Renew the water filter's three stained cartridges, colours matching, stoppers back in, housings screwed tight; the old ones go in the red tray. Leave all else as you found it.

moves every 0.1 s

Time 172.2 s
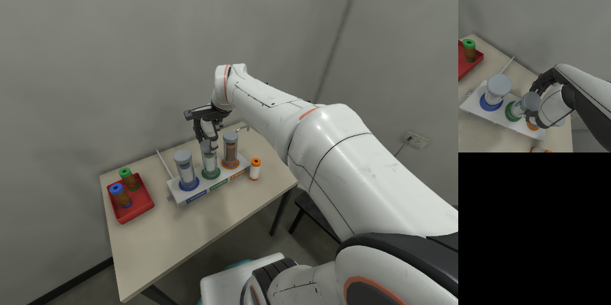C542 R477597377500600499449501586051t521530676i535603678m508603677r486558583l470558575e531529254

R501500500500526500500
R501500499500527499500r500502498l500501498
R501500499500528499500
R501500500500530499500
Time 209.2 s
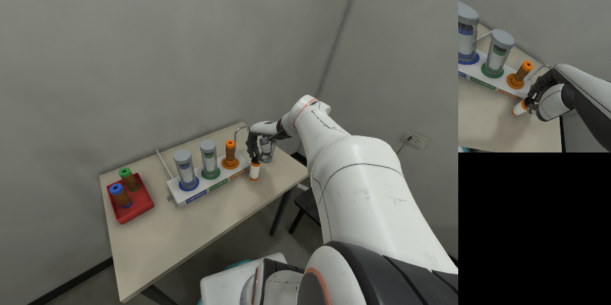C542 R525612377498600504456495590013t520550676i535585678m508584677r486560580l469559573e520530249

R499482502495500497500t501483501i499515500m500516501r500499504l501496506
R498477502498499499500t501483501i499515500m500516501r500498509l501498507
R490471505
R481469511500499500500i500505500r500499507l500501504
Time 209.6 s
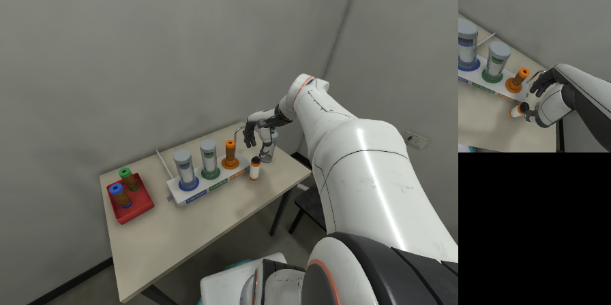C542 R522601378500600500455500589053t521530677i534604678m508604678r486558591l469556581e521530250

R470476517500498499500l500500502
R462488521500498500500l500500502
R458498523500498501500m501500500r500500501
R460504522l501499501
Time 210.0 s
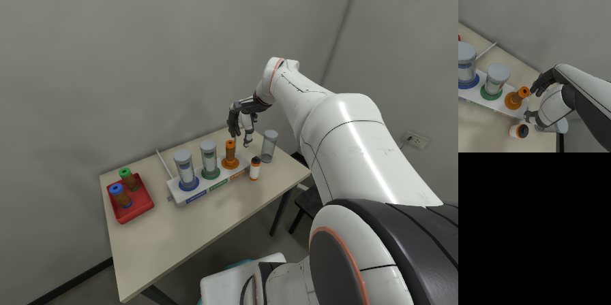C542 R506596387501600499453501588054t521529677i534605678m509604678r486557593l469556584e525529257

R469513517501499501500l501499501
R481520510501499501500
R492521504501499501500
R498518500
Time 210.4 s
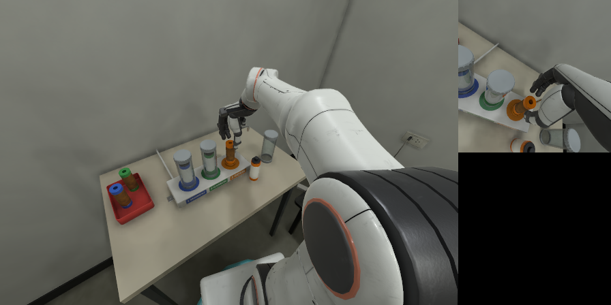C542 R498603391501600498452502588054t521529677i534605678m509604678r486557594l470555584e526528264

R501514499
R501510499
hold
R501501499
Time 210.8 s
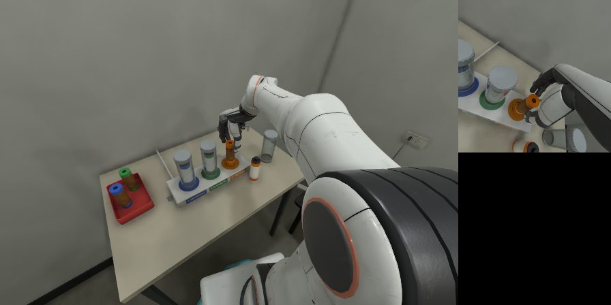C542 R498608391500600499452501588054t521529677i534605678m509604678r486557594l470555584e526528264

hold
hold
Rt500504500i500497500m500497500
Rt500507500i500495500m500495500
Ri500495500m500495500
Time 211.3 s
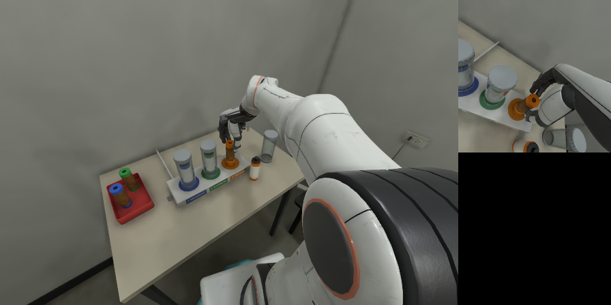C542 R498608391500600499452501588048t521532677i534602678m509602678r486557594l470555584e526528264

Rt500506500i500495500m500495500
Rt500505500i500495500m500495500
Rt500505500i500495500m500495500
Rt500505500i500495500m500494500
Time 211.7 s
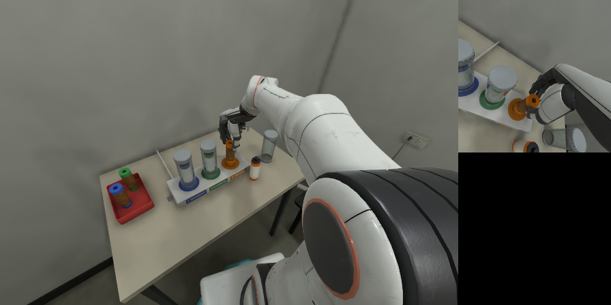C542 R498608391500600499452501588035t521539677i534596678m509596678r486557594l470555584e526528264

Rt500501500i500498500m500499500
Rt501515496i499494498m499493497r500500498l500500499
Rt503530490i498487496m499487494r500500496l501500496
R500499500t504540485i497481494m499481492r500500496l501501496
R500494500r500500496l501501496
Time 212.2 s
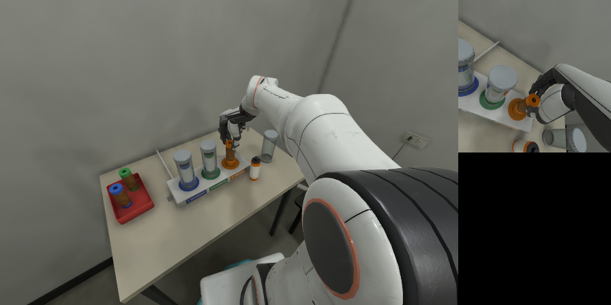C542 R498608391500600499452501588030t522543676i534594678m509594678r486557590l470556581e526528264

R500488500i497480494m499481493r500500496l501501496
R500480500r500500496
R498473501500501500500r500501496l500501497
R488465506500502500500r499501496l500501497
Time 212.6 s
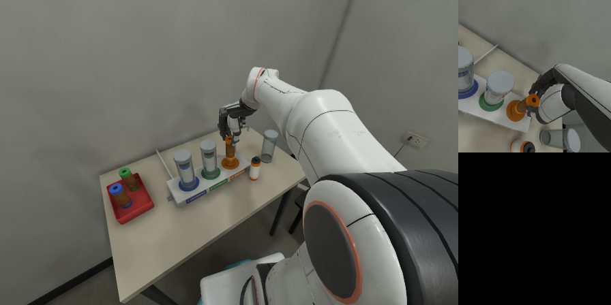C542 R498603391500600499452501588029t521543676i534594678m508593678r486557586l470557577e526528263

R476466510500502500500
R464476513500502500500r499501497l500501497
R455483515500502500500
R450490513500502500500r500502498l500501498
